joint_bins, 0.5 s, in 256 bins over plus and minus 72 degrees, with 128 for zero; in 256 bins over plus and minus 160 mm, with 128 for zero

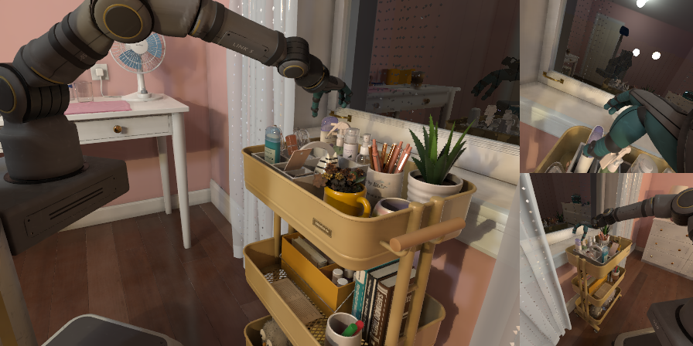R joints 93 53 46 72 18 20 -33, 439 -512 872, 53 7 -84, 58 -76 30, 66, tips 13 0 105, 18 78 105, 4 79 106. Torso joints 411. Camera -420 -608 1009, 89 29 -35, 31 -95 0

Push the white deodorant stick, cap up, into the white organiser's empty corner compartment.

147 108 139 149 135 131 128 208 128 128 128 128 128 128 128 128 128 128
